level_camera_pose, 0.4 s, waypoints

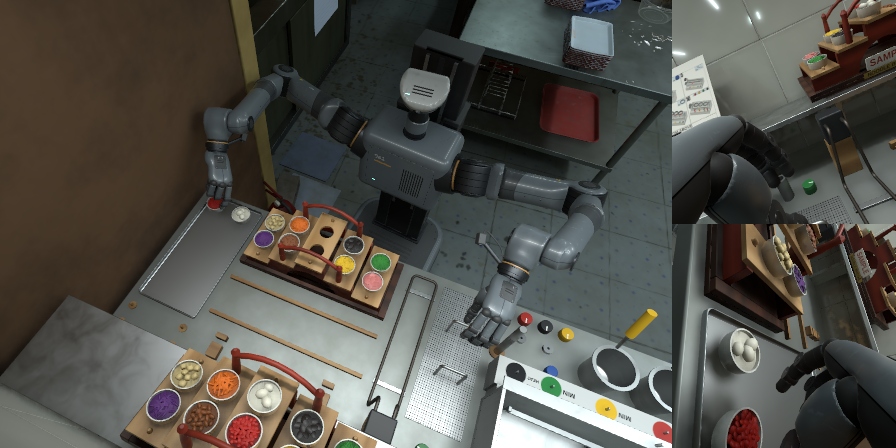R -331 1014 753, -40 88 -24, 40 -7 -91, 39, tips 17 8 123, 27 84 125, 6 44 75, -13 40 66. L 318 889 314, -38 88 -30, 25 41 88, 36, tips 17 -20 124, 26 -73 125, 6 -73 125, -15 -73 121. Base. Camera 1869, 2 84 55, 100 -3 0
R417753438460588476540493409039t500500500i500500500m500500500r500500500 L579722328462588470525541588036t500500500i500500500m500500500r500500500 B500500500

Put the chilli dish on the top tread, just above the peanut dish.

R414757440459588475540493409040 L579722328462588470525541588037i500499500
